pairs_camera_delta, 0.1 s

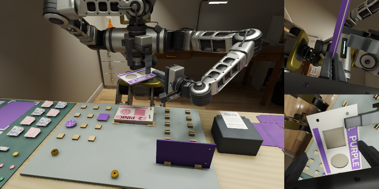R -15 -110 638, 2 87 50, 60 38 -70, 110. L 54 -81 641, -60 -38 71, -3 -87 -49, 3. Base. Camera 445, -2 -87 -49

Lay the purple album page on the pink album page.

R: position x=+6 y=+6 z=+5 rotation rx=+0.1 ry=-0.1 rz=-0.4 | L: position x=-14 y=-1 z=+6 rotation rx=-0.1 ry=-0.5 rz=-0.1 grip=-3
